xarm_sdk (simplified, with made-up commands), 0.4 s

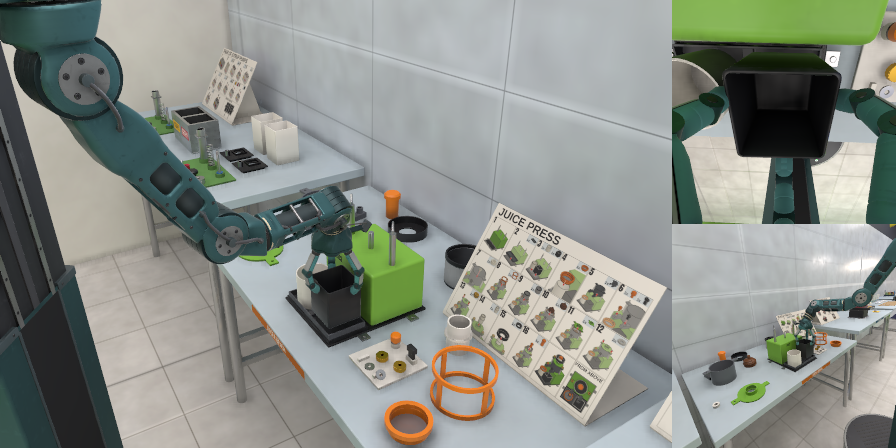R 358 397 134, -2 3 -100, 12 -99 -3, 87, tips 0 -59 152, 48 28 152, -36 21 152. Base. Camera 497 -694 860, -10 88 -46, 99 10 -2
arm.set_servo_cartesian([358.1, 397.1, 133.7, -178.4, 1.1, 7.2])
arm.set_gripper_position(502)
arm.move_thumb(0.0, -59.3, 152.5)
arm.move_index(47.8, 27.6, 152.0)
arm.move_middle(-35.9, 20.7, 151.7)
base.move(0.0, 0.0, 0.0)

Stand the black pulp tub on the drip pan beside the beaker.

arm.set_servo_cartesian([357.7, 396.2, 128.3, -179.0, 0.5, 7.2])
arm.set_gripper_position(416)
arm.move_thumb(2.0, -37.3, 150.5)
arm.move_index(24.7, 2.6, 146.0)
arm.move_middle(-41.3, 6.9, 151.3)
